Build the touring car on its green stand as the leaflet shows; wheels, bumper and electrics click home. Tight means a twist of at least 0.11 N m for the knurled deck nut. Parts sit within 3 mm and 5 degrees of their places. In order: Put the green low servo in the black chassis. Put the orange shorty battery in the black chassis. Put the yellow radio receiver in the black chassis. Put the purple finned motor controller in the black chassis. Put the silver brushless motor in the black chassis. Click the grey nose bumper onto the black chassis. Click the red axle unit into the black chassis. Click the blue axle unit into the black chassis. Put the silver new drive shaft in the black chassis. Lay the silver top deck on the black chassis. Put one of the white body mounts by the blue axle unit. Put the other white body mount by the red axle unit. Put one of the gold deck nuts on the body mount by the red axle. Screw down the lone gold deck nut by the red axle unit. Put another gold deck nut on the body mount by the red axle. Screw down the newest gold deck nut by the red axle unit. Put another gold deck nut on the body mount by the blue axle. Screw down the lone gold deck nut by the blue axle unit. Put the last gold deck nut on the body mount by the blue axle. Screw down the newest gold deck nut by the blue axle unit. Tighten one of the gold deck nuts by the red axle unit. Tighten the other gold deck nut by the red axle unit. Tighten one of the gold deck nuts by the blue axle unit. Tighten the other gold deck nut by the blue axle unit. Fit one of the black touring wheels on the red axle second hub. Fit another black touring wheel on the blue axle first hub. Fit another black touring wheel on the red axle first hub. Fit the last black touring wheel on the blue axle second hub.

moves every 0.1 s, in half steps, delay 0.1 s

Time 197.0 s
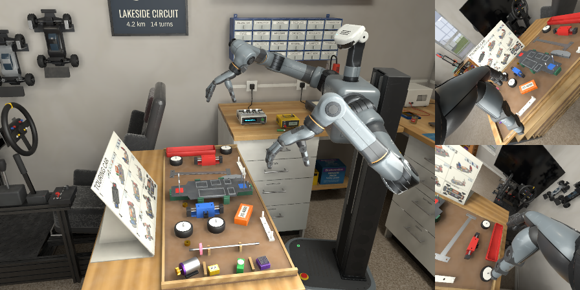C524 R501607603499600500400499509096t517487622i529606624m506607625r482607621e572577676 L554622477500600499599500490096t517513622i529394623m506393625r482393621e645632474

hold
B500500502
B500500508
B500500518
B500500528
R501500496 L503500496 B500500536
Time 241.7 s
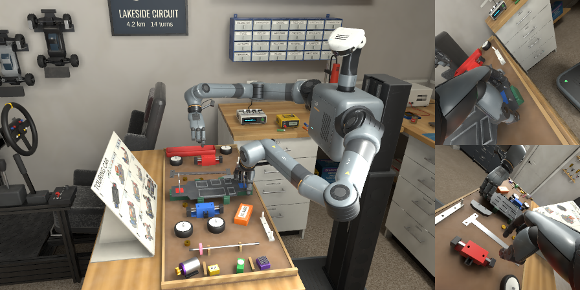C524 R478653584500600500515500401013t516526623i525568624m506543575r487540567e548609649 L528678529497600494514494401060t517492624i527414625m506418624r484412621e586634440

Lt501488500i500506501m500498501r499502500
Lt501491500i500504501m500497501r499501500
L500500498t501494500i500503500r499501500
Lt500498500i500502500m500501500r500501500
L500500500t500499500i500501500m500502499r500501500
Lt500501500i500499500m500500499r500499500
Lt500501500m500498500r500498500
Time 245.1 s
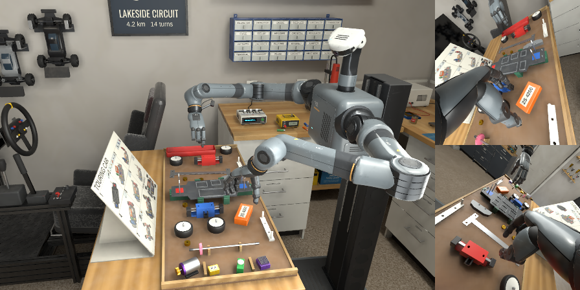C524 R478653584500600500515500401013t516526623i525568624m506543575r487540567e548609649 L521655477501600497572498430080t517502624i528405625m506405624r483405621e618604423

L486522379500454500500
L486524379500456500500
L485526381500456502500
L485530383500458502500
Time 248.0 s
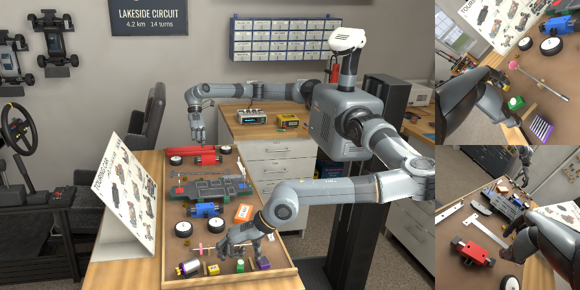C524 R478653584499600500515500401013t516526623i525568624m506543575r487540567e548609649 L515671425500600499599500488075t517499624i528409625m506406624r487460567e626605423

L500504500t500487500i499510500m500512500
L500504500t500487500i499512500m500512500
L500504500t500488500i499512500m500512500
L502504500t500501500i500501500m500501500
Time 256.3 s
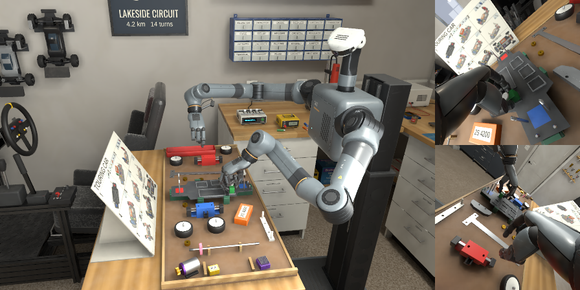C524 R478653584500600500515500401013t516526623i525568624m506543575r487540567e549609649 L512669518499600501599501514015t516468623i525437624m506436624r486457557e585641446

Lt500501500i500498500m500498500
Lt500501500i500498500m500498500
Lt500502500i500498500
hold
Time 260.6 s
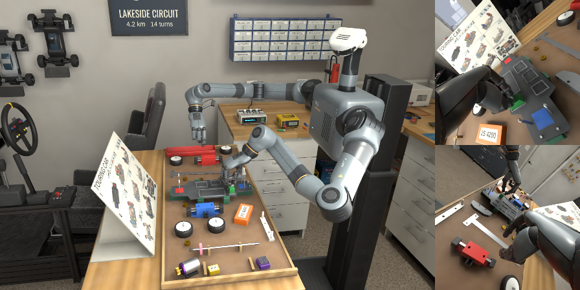C524 R478652584499600500515500401013t516526623i525568624m506543575r487540567e548609649 L512664518497600500599503514002t517463623i524443625m506446623r487460567e583640446

Lm500490506
hold
Lt499504502m500489507
hold
L502538500m500488507
L502522500m500487506
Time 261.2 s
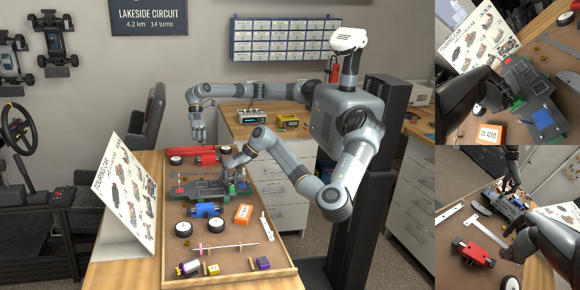C524 R479652584499600500515500401013t516526623i525568624m506543575r487540567e548609649 L512664518497600500599503514001t517462624i524443625m506446624r487460567e583640446

L502504500t499506501i500499500m500485506e496494497
L500490500t500513500i501493500m500479505
L500482500t500514499i501488500m500473503
L500478500i501486500m500481499
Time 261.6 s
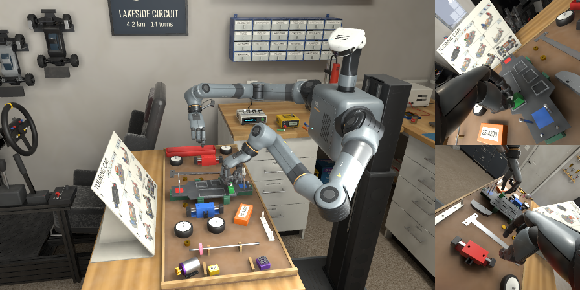C524 R478653584500600500515500401013t516526623i525568624m506543575r487540567e548609649 L512663518499600500599501514013t516468625i524442625m506435628r487460567e582639446

L502480500t500506499m500498496
L502488500m500508497
Lm500509498
Lm500505499
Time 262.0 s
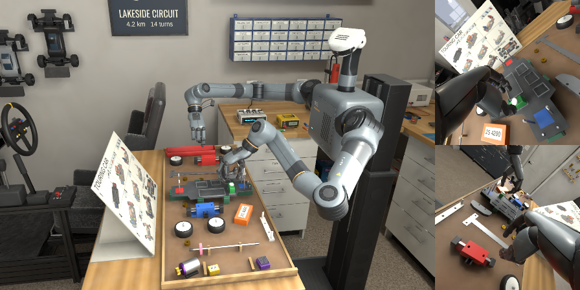C524 R478653584499600500515500401013t516526623i525568624m506543575r487540567e548609649 L512659518499600500599501514036t516478624i526428625m506423626r487460567e581638446

hold
hold
L498516498506500499500
L497532495513502496500
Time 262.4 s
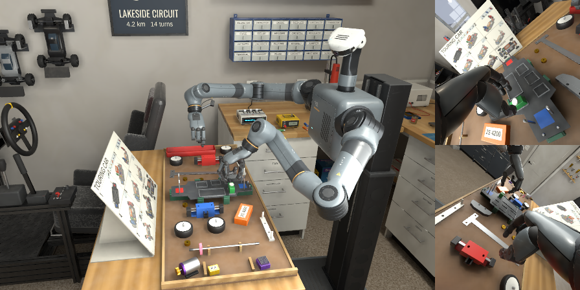C524 R478653584499600500515500401013t516526623i525568624m506543575r487540567e548609649 L512659518499600501599500514034t516479623i526428625m506427625r487460567e581638446

L497540495511502496500
L498538498
L500532500502500500500
L502526500
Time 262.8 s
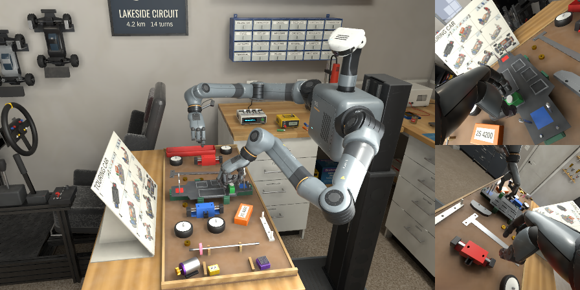C524 R478653584500600500515500401013t516526623i525568624m506543575r487540567e548609649 L512667518502600507599497513034t516479623i526428625m506427625r487460567e586640445

L500516500
hold
hold
Lt500498500i500504500m500503500
Lt500492500i499510500m500509500
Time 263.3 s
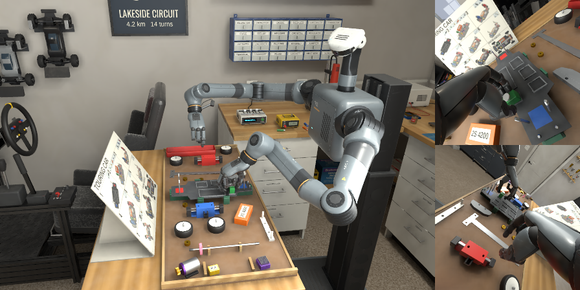C524 R478653584500600500515500401013t516526623i525568624m506543575r487540567e548609649 L512670518501600507599498513034t516479623i526428625m506427625r487460567e587641445

Lt500488500i499512500m500513500
Lt500489500i499507500m500506500
Lt500496500i500505499m500506499
Lt501495498i500505498m500503498
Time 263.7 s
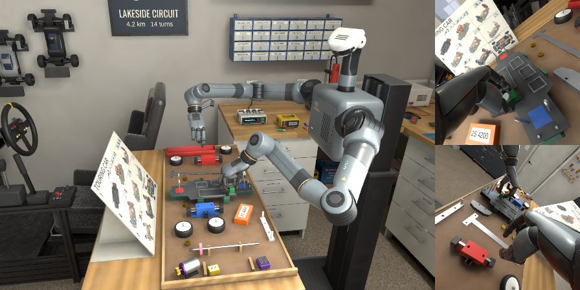C524 R478653584499600500515500401013t516526623i525568624m506543575r487540567e548609649 L512670518501600507599498513017t516471624i525437625m506437625r487460567e587641445

Lt502483494i499511496m500509496r500500498
Lt504471488i499515494m500513493r500500497
Lt504469487i499516494m500514493
Lt504469487i499517494m500515493r500500497
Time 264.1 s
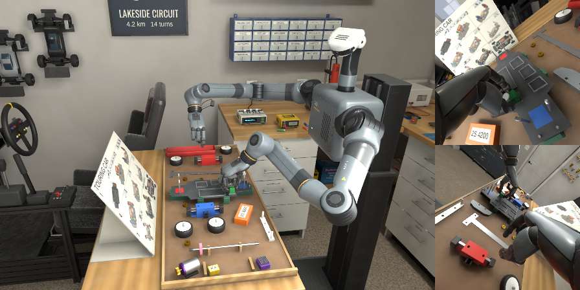C524 R478653584500600500515500401013t516526623i525568624m506543575r487540567e548609649 L512670518502600507599498513015t516470623i525439625m506439624r487460565e587641445

Lr500500497
hold
Lr500500497
L502498498
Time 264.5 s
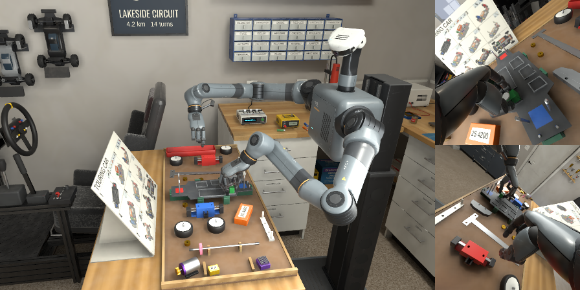C524 R478653584499600500515500401013t516526623i525568624m506543575r487540567e548609649 L512670518501600507599498513014t516469623i525439625m506439624r487460561e587641445

L515498489
L529498477r500499498
L540498471t504472488r500499498
L552504464e546482466
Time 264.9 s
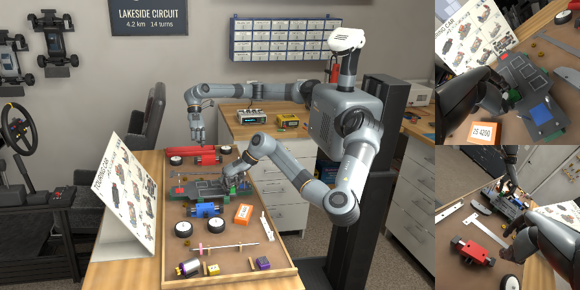C524 R477653585500600500515500401013t516526623i525568624m506543575r487540567e549609649 L513669517500600508599499513014t517467623i525437625m506436625r487459559e590641443

R507494493 L562508457
L563512460r500499499
R507494493 L552504476
L518480493498500498500t502484493i498520493m500510496r500499499
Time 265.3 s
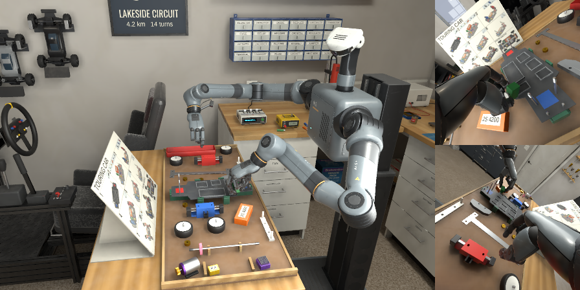C524 R477653584500600500515500401013t516526623i525568624m506543575r487540567e548609649 L521668509500600508599499513000t518456619i525438625m506445622r487458557e600637436

R499500506 L485468515496500501500t502491497i499511496m500505499r500499499
R496504509 L467470530493500505500t499515507i500496501m500491505r500502510
R498502508 L477482524495500505500t499514506m500491504
L494494509
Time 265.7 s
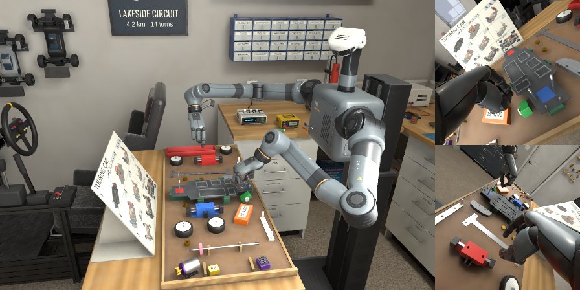C524 R478653584499600500515500401013t516526623i525568624m506543575r487540567e548609649 L521663511498600505599501513000t518453618i524444624m506449621r487458558e596637437

hold
R501498496
R499502496
R498502498 L498502498
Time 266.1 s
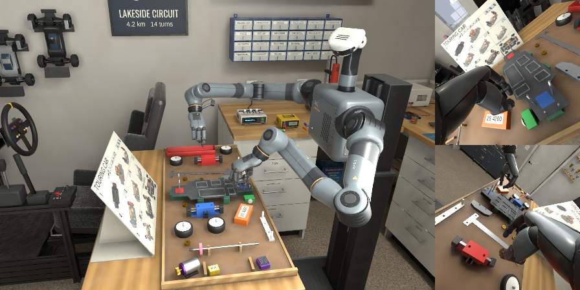C524 R478652585499600500515500401013t516526623i525568624m506543575r487540567e549609649 L520662512497600505599502513008t517465623i525441624m506441624r487460567e594637438

hold
hold
R503486496500502500500t500497500i500502500 L499488496500502500500
R506474493500506502500t501492500i501508500 L494478491500506500500
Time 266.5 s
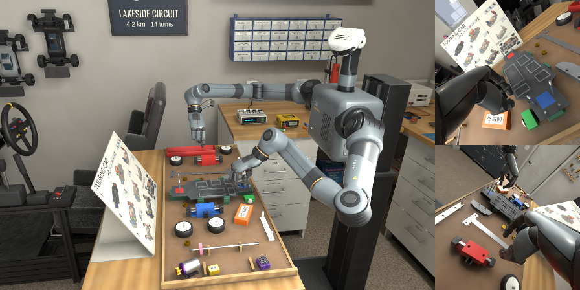C524 R478653584500600500515500401013t516526623i525568624m506543575r487540567e549609649 L520663512497600505599502513008t517465623i525441624m506441624r487460567e594637438

R522466474498520510500t501489500i501510500 L479468471498518500500
R541470449499536516500 L463464450498532500500
R557480428500550522500 L448462426496548499500
R566492413501558527500 L438464414496556499500
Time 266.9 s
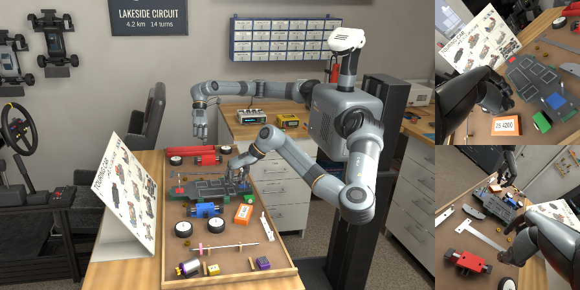C524 R482647579493600500500500400027t517516623i526577624m506543575r487540567e553607655 L516657506498600504600502500008t517465623i525441624m506441624r487460567e596631434

R570502408502558529500 L434470411498556500500
R565508409503556527500 L435478416498554502500
R563514409507556526500 L442488423498548502500
R564518405511560527500 L450498433498542502500
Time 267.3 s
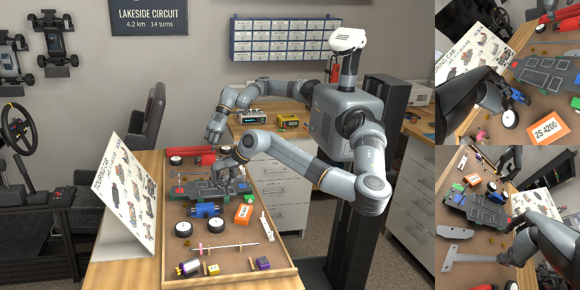C524 R495646560475596509459498409030t517514623i526578624m506543575r487540567e557607659 L502651487500600501592500460008t517465623i525441624m506441624r487460567e599620429

R565518399513564527500 L465508452500530502500
R565520399517564526500 L483516474500516502500
R556522415518554522500 L494516491
R543520437515540515500 L498508498498502500500
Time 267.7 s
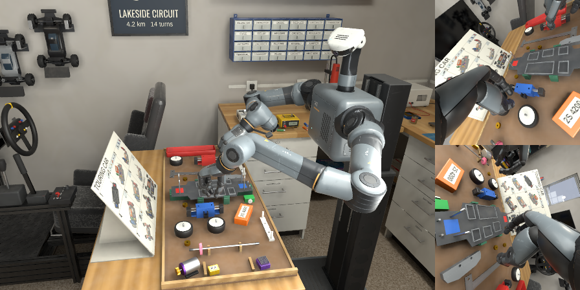C524 R509649540467590530424493436030t517514623i526578624m506543575r487540567e541619632 L494652477500600500580500440008t517465623i525441624m506441624r487460567e595619430

R534518454514530511500e484506389 L502500502
R531518457513528507500e479462400
R532520453513530507500e473390391
R536530444517536507500e489356361
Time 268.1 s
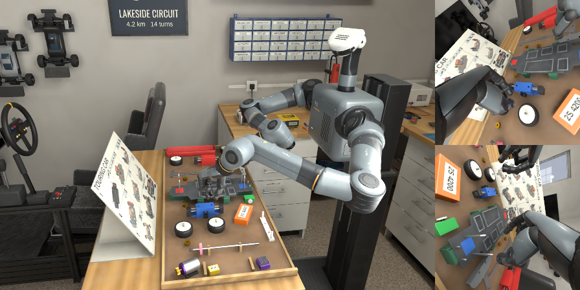C524 R518653529470583547410492457030t517514623i526578624m506543575r487540567e536619606 L494653477500600499580500439008t517465623i525441624m506441624r487460567e595619430

R537538436519542508500e523374335
R539548437517542507500e550432341
R535562448513536507500e561496371
R526564464509526504500e552526413
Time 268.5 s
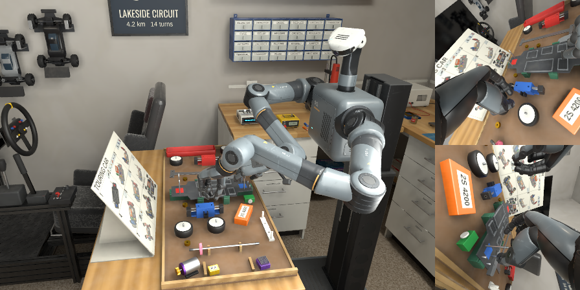C524 R526662517481574565402490482030t517514623i526578624m506543575r487540567e539595574 L494653476500600499580500440008t517465623i525441624m506441624r487460567e595619430

R511550484504512501500
R503532496
R500514500
R500502500498500500500
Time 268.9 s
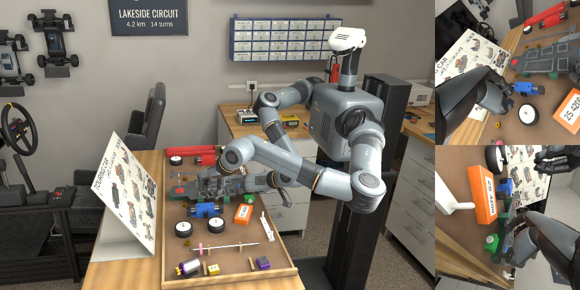C524 R530673512488570570401489494030t517514623i526578624m506543575r487540567e547601561 L494653476500600499580500440008t517465623i525441624m506441624r487460567e595619430

hold
hold
R500516502498502500500
R499532504
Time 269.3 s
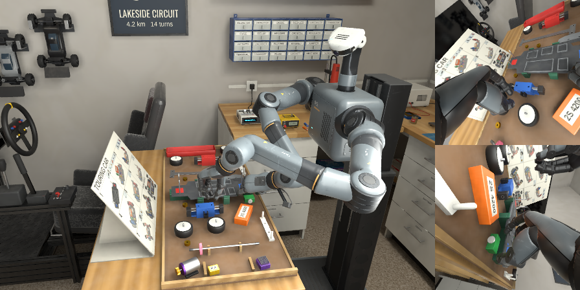C524 R530673512488571570401489494030t517514623i526578624m506543575r487540567e547601562 L494653477500600499580500440008t517465623i525441624m506441624r487460567e595619430

R501534504
R502526502e502524500
R500514500
hold
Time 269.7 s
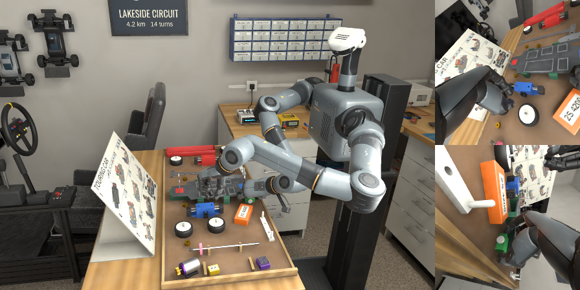C524 R530679512489571569401489495030t517514623i526578624m506543575r487540567e547605561 L494653477500600499580500440008t517465623i525441624m506441624r487460567e595619430

hold
Rt500503500i500498500
Rt500509500i499492500
Rt500502500i500499500
R500500500500502500500t501508499i500493499m500500499r500500498
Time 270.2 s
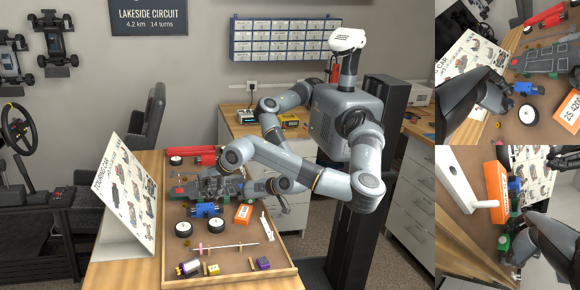C524 R530680512489571569401489495026t517517623i526576624m506543575r487540567e547606561 L494653477500600499580500440008t517465623i525441624m506441624r487460567e595619430

Rt501514498i499487498m500500497r500500497
R500500500500500500500t502518496i499483496
Rt501516497m500500497r500500497
Rt502511498i499488497m500500497r500500497
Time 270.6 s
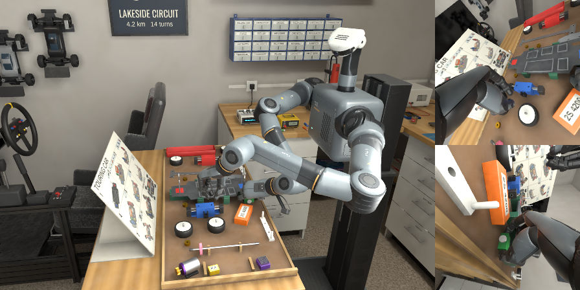C524 R530680512489571569401489496019t516522623i526572624m506543572r487540564e548606561 L494653477500600499580500440008t517465623i525441624m506441624r487460567e595619430

Rt502506500i500493499m500500497
Rm500500497r500500497
Rt502507499m500500497
R500498502m500500497r500500497
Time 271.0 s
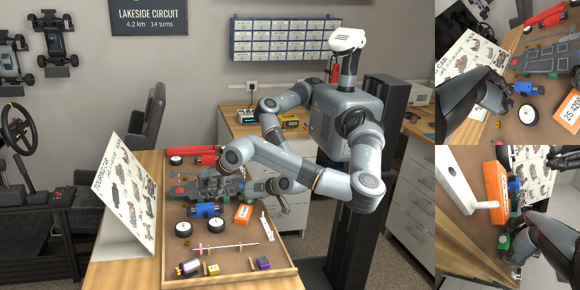C524 R530680512489571569401489496020t516521624i526572624m506543569r487540561e548606561 L494653477500600499580500440008t517465623i525441624m506441624r487460567e595619430

R500488502
R500470500m500500497r500501498
R500442500e491460506
R500416500e491426504
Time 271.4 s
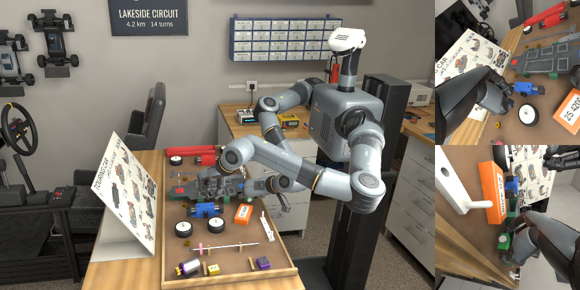C524 R530676512489571569401489495020t517521623i526572625m506544565r487541558e546602562 L494653477500600499580500440008t517465623i525441624m506441624r487460567e595619430

R500394500t501508499i499492499m500501499r500501499e497402505
R502386500e507390504
R500398502500502500500t501510498i499490498r500501499e516396501
R497422504496502499500t502512498i499488497e517414507
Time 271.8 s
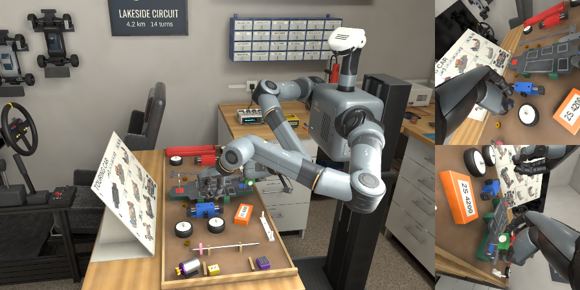C524 R530657513489571569401489495020t516521623i526572625m506544564r487542557e546586563 L494653477500600499580500440008t517465623i525441624m506441624r487460567e595619430

R486454518484506497500t502514497i499486496e490450539
R472482535470510496500t502512498i499488497e465478573
R456506556454514497500t503514497i499487497
R445520571443518499500t503516497i499485497
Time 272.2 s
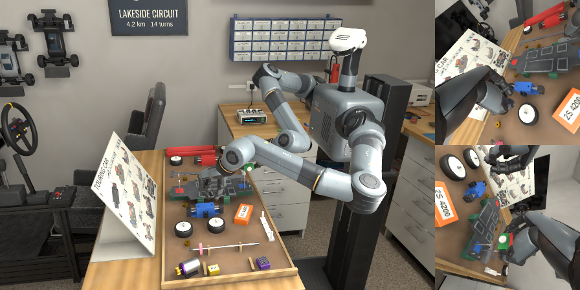C524 R526646517493582557400491502020t516521623i526572625m506544564r486542557e542573578 L494653476500600499580500440008t517465623i525441624m506441624r487460567e595619430

R443528578437520499500t503518496i499483496
R443534578434520503500
R446540577436520505500t503517496
R446544577435520507500
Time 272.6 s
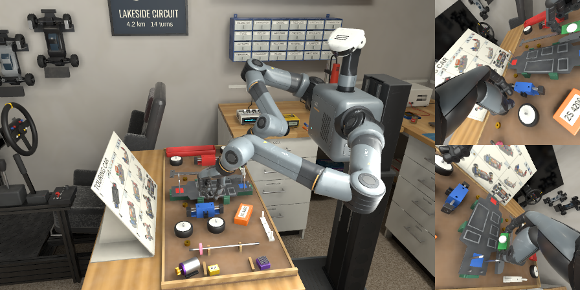C524 R513653532498599514402495519020t516522623i526572625m506544564r486542557e535577611 L494653477500600499580500440008t517465623i525441624m506441624r487460567e595619430

R445548579434520511500
R447552579434520513500e539558639
R448558577435520518500e550568624
R448562575437520520500
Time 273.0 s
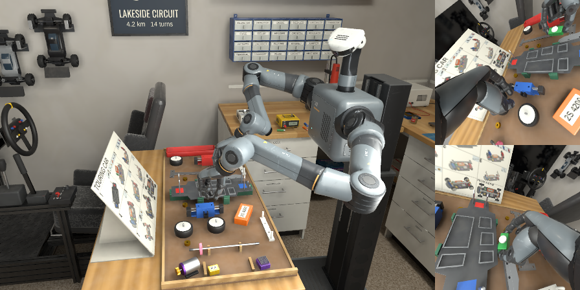C524 R503662544491596472406501533019t516522623i526572625m506544564r486542557e540585635 L494653477500600499580500440008t517465623i525441624m506441624r487460567e595619430

R454566566445518520500e563600592 Le500502500
R462564556454514517500e563610570
R476554536471510512500e545584540
R488538518e524552515
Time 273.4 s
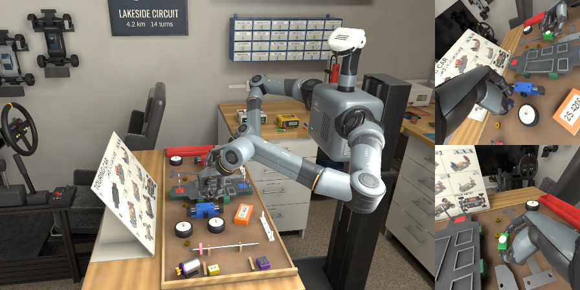C524 R493674557475575439410505544019t516522623i526572625m506544564r486542557e553605655 L494653477500600499580500440008t517465623i525441624m506441624r487460567e595619430

R493518503495502503500e511532504
Rt504511498i499488497e508522502
R498502500t504506499i499493498
Re506514501
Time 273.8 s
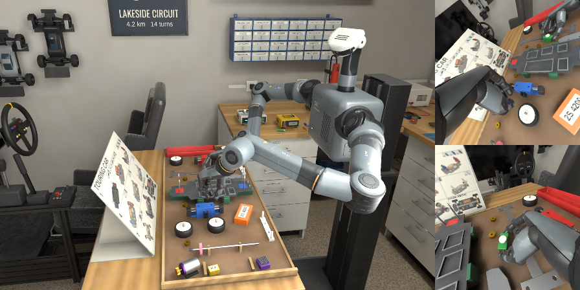C524 R491679559471570435411506545020t516522623i526572625m506544564r486542557e557613657 L494653476500600499580500440008t517465623i525441624m506441624r487460567e595619430

Rt502507499
Ri499493499
hold
hold
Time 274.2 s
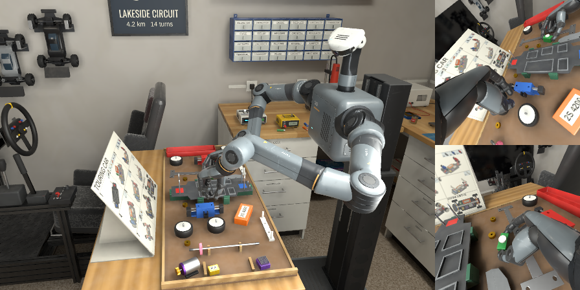C524 R491679559471570435411506546021t518521623i526572624m506544564r486542557e557615658 L494653477500600499580500440008t517465623i525441624m506441624r487460567e595619430

Rt501504499i500496499
Rt500499500i500500499
Ri500501500
Rt500498500i500502500
Rt500498500i500502500
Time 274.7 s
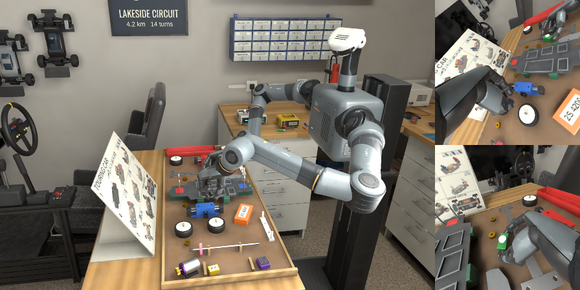C524 R491679559471570435411505546023t517519623i526573624m506544564r486542557e557615658 L494653477500600499580500440008t517465623i525441624m506441624r487460567e595619430

Rt500497500i500502500
Rt500496500i500502500m500500502r500499502
Rt500497500i500502500m500500506r500499505
Rr500499505
